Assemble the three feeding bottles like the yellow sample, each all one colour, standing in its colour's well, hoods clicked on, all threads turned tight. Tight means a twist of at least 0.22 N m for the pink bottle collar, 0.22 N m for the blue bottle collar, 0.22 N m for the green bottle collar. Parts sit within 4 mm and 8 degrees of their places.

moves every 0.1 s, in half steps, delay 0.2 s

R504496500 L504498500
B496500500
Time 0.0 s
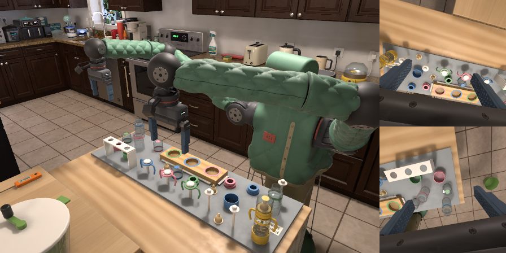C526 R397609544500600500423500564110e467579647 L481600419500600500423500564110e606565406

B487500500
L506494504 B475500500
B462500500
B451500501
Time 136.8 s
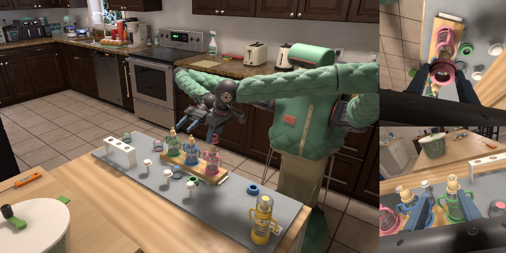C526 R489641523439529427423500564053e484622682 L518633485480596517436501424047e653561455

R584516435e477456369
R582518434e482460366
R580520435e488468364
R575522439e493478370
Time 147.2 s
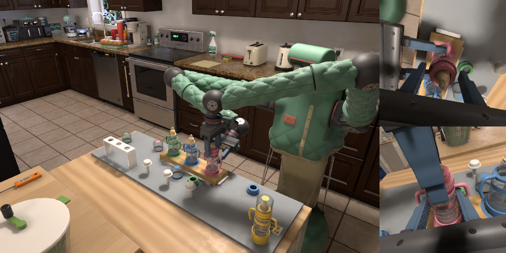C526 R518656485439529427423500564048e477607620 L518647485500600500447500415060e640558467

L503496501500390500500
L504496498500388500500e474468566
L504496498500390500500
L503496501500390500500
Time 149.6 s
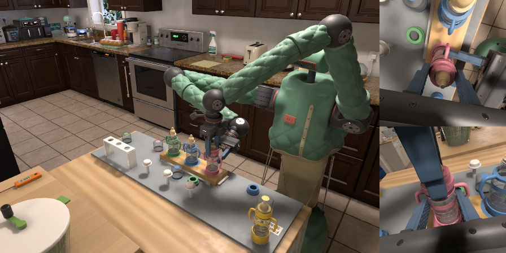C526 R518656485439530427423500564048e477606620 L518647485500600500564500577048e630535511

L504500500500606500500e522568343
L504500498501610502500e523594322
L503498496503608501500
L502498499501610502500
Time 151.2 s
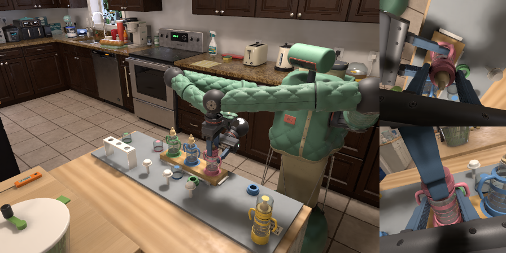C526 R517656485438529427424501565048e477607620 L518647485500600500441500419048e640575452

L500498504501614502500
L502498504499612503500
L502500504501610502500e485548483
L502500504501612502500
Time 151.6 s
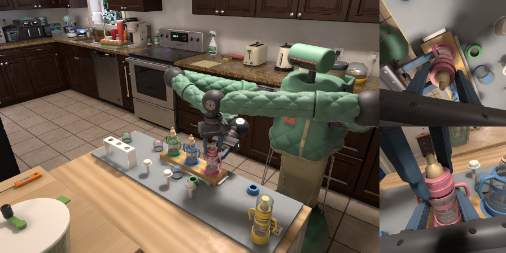C526 R517656485438529427424501565048e477607620 L518647485501600500401501489048e639584447

L503498505501610502500
L503500505501612502500e483548488
L502498504500614500500
L502498504500610500500
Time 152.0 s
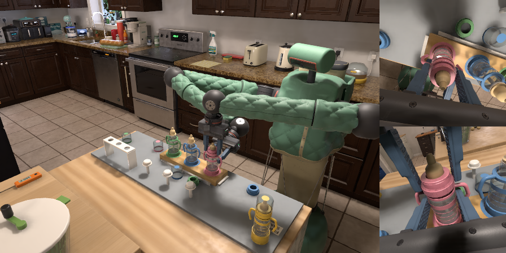C526 R518656485438529427423500564048e477606620 L518648485500600500424500565048e638592444

L502498504500594500500e484538494
L504498503500574500500
L504498503500544500500
L504498503500518500500
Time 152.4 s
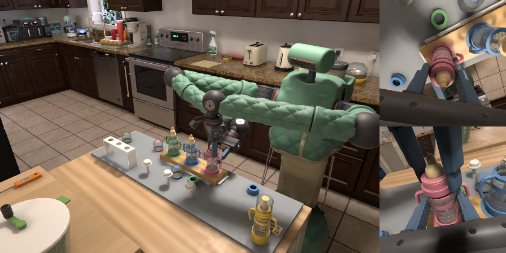C526 R518656485439529427423501564048e477607620 L518648485500600500488500599048e637599442

L503498501
hold
L503498501500498500512
hold
hold
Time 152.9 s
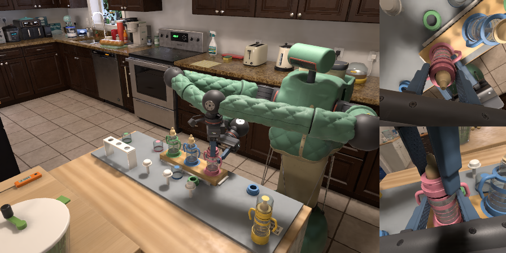C526 R518656485439529427423501564048e477607620 L518648485500600501501499600048e637601441

hold
L504496500500496500500
L504496500500460500500e494496505
L503496501500416500500
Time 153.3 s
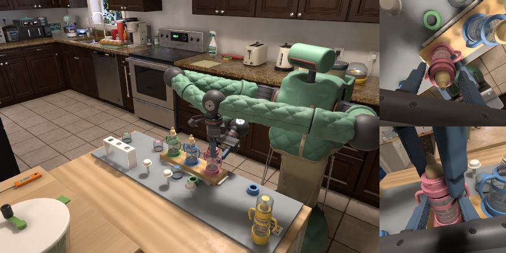C526 R518656485439529427423500564048e477606620 L518648485500600501501499600060e637601441

L503496501500394500500e496480511
L503496501500390500500
L503496501500388500500e498472514
L503496501500390500500
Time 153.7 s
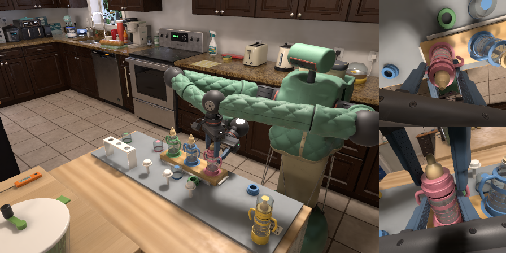C526 R518656485439529427423500564048e477607620 L518648485500600500452500588060e637596442

L504496500500392500500
L504498500500388500500e496474515
L503498501501388502500
L503496501501390502500e494470520
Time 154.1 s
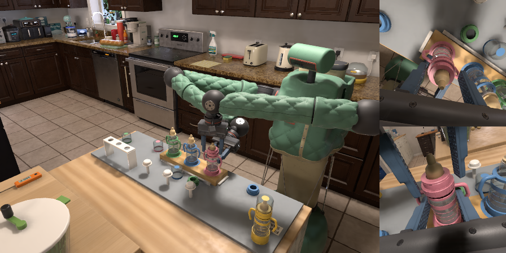C526 R518656485439529427423500564048e477607620 L518648485500600500403500525060e638589445

L504496498500390500500
L502494499500390500500
L503496501500388500500e492468524
L503498501500388500500
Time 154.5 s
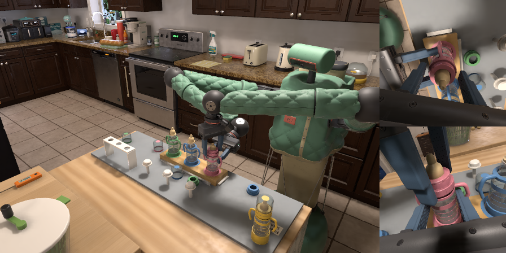C526 R518656485439530427423500564048e477607620 L518648485500600500416500446060e640580449

L504496500500388500500e491464531
L504496500500390500500
L503494501500388500500
L503496501500390500500e485464538
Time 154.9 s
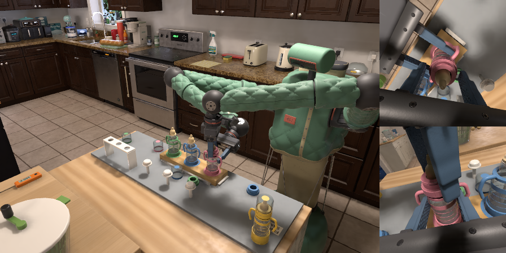C526 R518656485439530427423500564048e477607620 L518648485500600500483500402060e640571455

L503498501500390500500
L503496501500390500500
L503496501500390500500e483466548
L504496500500390500500
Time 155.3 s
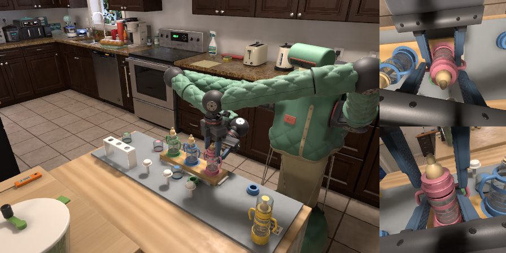C526 R518656485439529427423500564048e477606620 L518648485500600500561500421060e640561464

L504496500500386500500
L503496501500386500500e476466560
L502496499500388500500
L503496501500390500500
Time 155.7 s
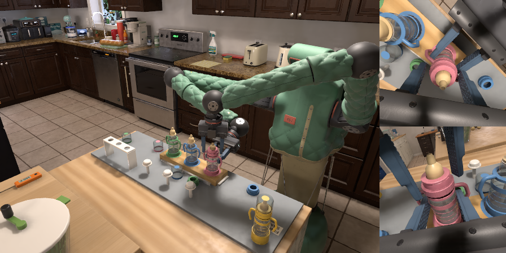C526 R518656485439529427423500564048e477607620 L518648485500600501599500490060e639551475

L504496500500408500500e478496524
L504496498500428500500e487520482
L503498496500456500500e489528472
hold
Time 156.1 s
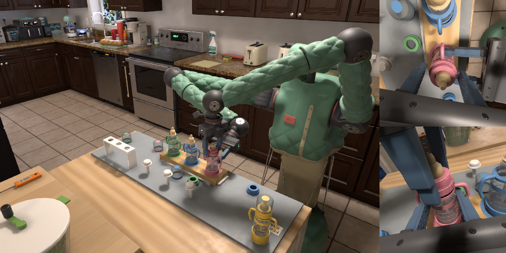C526 R518656485439529427423501564048e477607620 L518648486500600500578500563060e637543487

hold
L504496503500502500478
L504496503
hold
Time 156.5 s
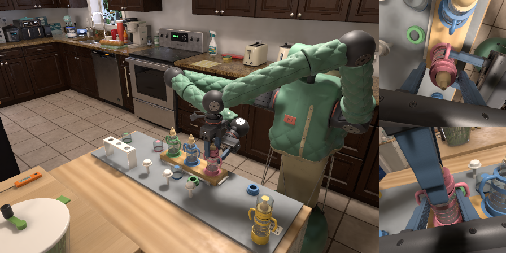C526 R518656484439529427423500564048e477607620 L518648485500600500564500577060e637545484

hold
hold
hold
L503496501500504500500
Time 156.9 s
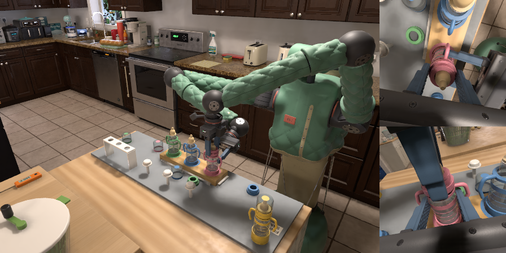C526 R518656485439530427423500564048e477607620 L518648485500600501564500577048e637545484

L503498501500538500500
L504498500500578500500
L504498498501600502500
L504498498501604502500
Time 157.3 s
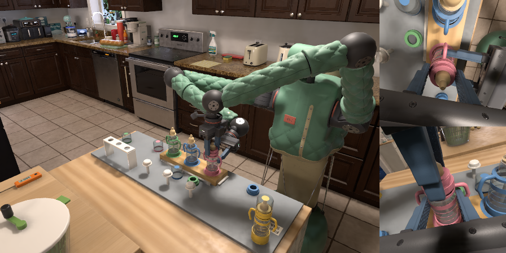C526 R518656485439529427423501564048e477607620 L518648486500600500577500564048e637546482

L502498499499604503500
L501498502499604503500e491554449
L501498502499604503500
L501498502499602503500
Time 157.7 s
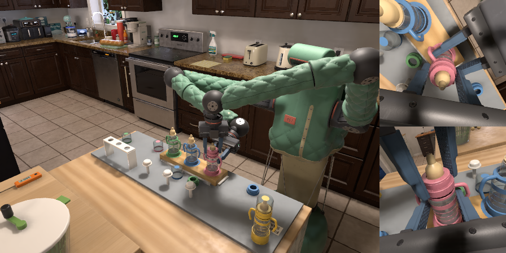C526 R518656484438529427424500564048e477607620 L518648485500600501600500492047e639556469

L502498499501602502500
L502498499501604502500e488558461
L500498500501604502500
L501498502499606503500
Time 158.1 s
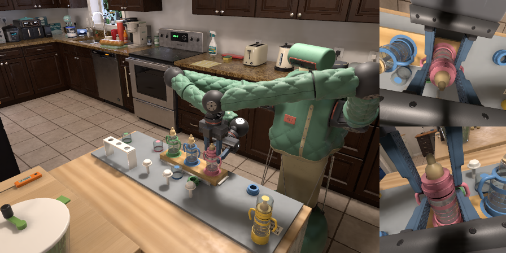C526 R517656485438530427424500565048e477606620 L518648485500600500567500426047e640565460

L501498502501604502500
L501498502501604502500e485554474
L501498502501606502500
L501498502499602503500
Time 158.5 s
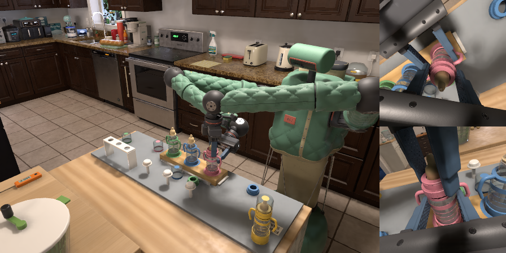C526 R517656485438530427424501565048e477607620 L518648485500600501496501400047e640575452

L499498503499604503500e482548482
L501498502499602503500
L502498504499604503500
L502498504499604503500e482546486
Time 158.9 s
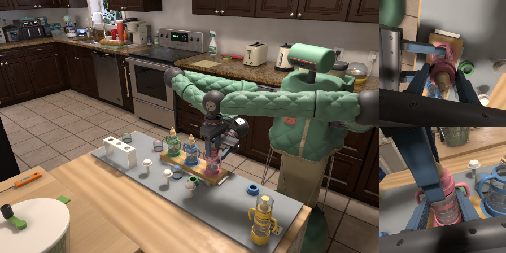C526 R517656485438529427424501565048e477607620 L518648485500600501428501431047e640583448

L500498504501606502500
L500498504501602502500
L500498504501604502500e484542490
L502498504499600503500
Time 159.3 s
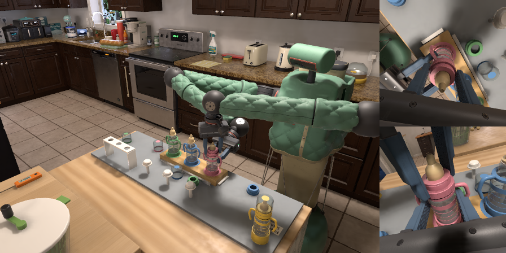C526 R518656485438529427424500565048e477607620 L518648485500600501400500501047e638591444

L502498504499586503500
L502498504501568502500
L501498502501550502500
L501496502501540502500
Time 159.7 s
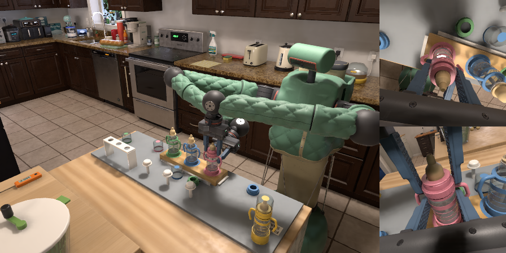C526 R518656485438530427424500565048e477606620 L518648485500600500422500562047e637597442

L504496503501528502500
hold
L503498501500506500500
hold
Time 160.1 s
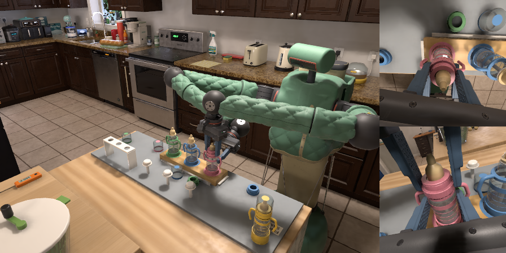C526 R517656485437529428425500566048e477606619 L518648485499600500437499578047e637600441

R504498500501494502510 L503498501500504500513
R504496500501496502505
hold
R504496498500496500500
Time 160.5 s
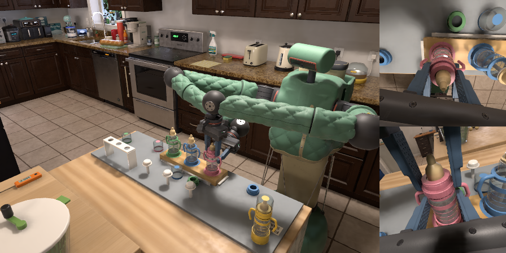C526 R517656485437529428425500566048e477606619 L518648485500600500437499578047e637600441

R503498501 L503496501
R511494510 L503484501e492498506
R521492521 L503470501e491492509
R526488525 L506446499500498500500e495486509
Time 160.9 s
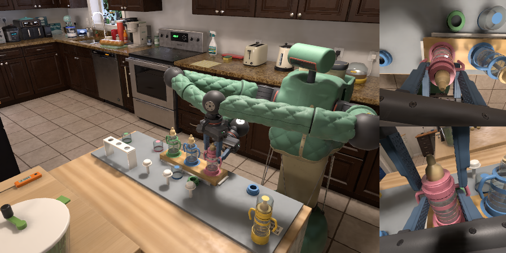C526 R518656485438530427424500564053e477607620 L518648485500600500439500579060e637600441

R525488528 L511426495500496500500e499474512
R525488524 L521422488500488500500
R521490521e501498502 L531430481500480500504
R515494513e500498500 L541456474500474500500
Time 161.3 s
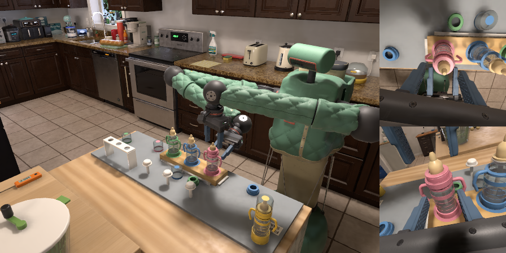C526 R522654490439530427423500564053e477606622 L519636484500600500437500578060e638594443

L550484469500470500500
L551512469500468500500
L551530467500466500500
L552542466500464500500
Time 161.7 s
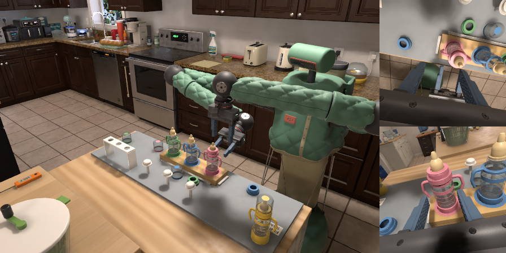C526 R525654493439529427423500564053e477604622 L528629479500600500423500563064e646589441

L553548468500464500500
L553548468500466500500e543524475
L553550468500466500500e546522476
L553552468502466499500e546526476
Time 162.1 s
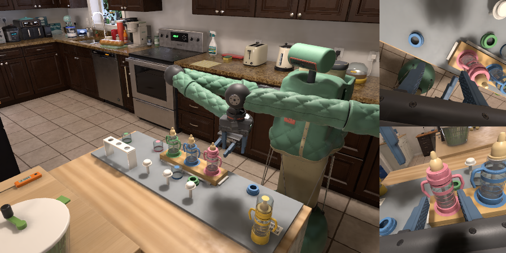C526 R524654493439530427423500564053e477605623 L538639472500600500409500541064e658592435

L553554468502466499500e544528477
L549560468500468500500e541532478
L546566471500470500500e539534479
L536564478500476500500
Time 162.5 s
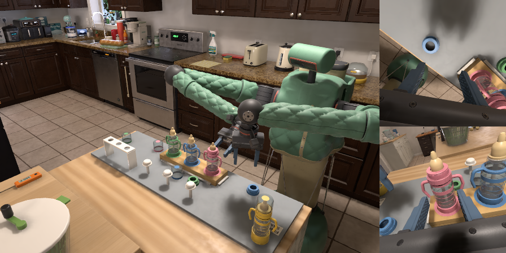C526 R524654493439530427423500564053e477605623 L549651465500600500401500517064e669596430

R503496501 L528554484500484500500
L516538492500490500500
L509520496
L504508500
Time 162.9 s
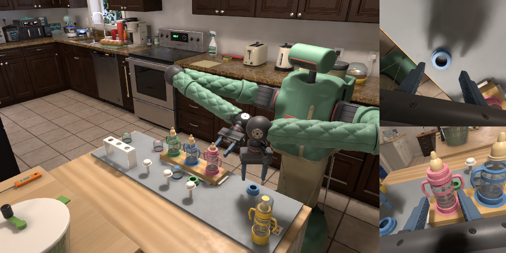C526 R524654493439530427423500564053e477605623 L556665460500600500400500501064e677601426

hold
hold
hold
L502510499
L503524496
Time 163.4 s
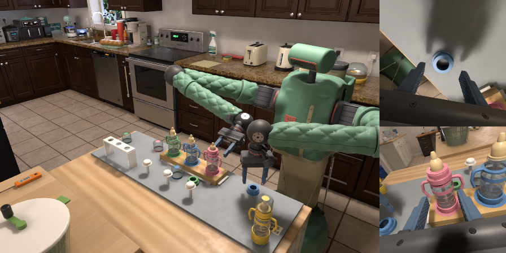C526 R524654493439530427423500564053e477605623 L556667460500600500400500500064e678603425

L504536498
L502536499e489518496
L503532501e489518496
L503520501
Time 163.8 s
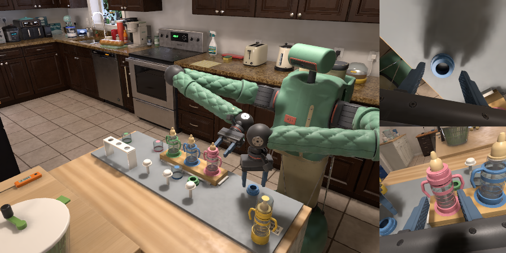C526 R524654493439530427423500564053e477605623 L556672460500600500400500500064e678606425

L503512501
L503502501
hold
L503496501500500500478
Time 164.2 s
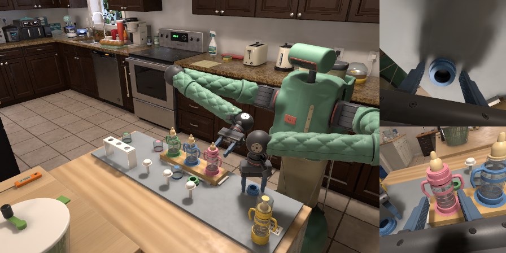C526 R524654493439530427423500564053e477605623 L556677460500600500400500500064e677607424

hold
hold
hold
hold
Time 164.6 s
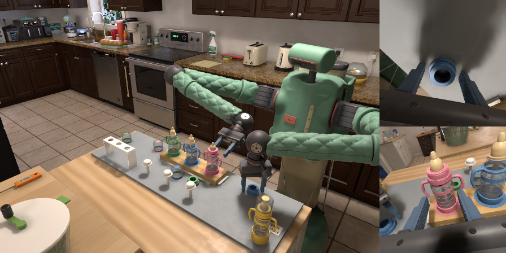C526 R524654493439530427423500564053e477605623 L556677460500600500400500500052e677607424

hold
R501496502 L504494498
R488496512 L502484499
R471496527 L501468502
R450498544e494524580 L496444506500498500500
R439496554e498526598 L492426511500494500500
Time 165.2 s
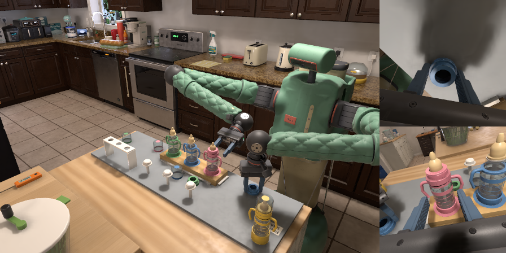C526 R523654493439530427423500564053e477605625 L556676459500600501400500500047e677607424

R437496557e500532606 L482412518500490500500
R439496554e504536600 L471408523500488500500
R453498540e506530573 L461410530500484500500
R468498526e505522547 L453416536500478500500
